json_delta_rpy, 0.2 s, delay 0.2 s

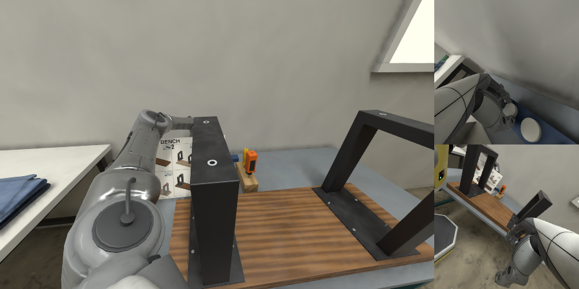R 336 -456 1012, 0 0 -100, 59 81 0, 68, tips 12 8 134, 24 93 135, 7 93 135, -12 94 131. L 536 757 707, -2 -4 -100, 41 -91 3, 24, tips 15 -30 133, 25 -70 135, 7 -70 134, -11 -44 68. Base. Head 45 30. Camera 117 64 1263, 61 61 -50, 71 -71 0

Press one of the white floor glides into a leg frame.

{"left": {"position": {"x": 0.1, "y": -0.1, "z": 10.5}, "grip": 0.08, "ring": {"ring_x": 0.0, "ring_y": -0.5, "ring_z": -2.8}}}
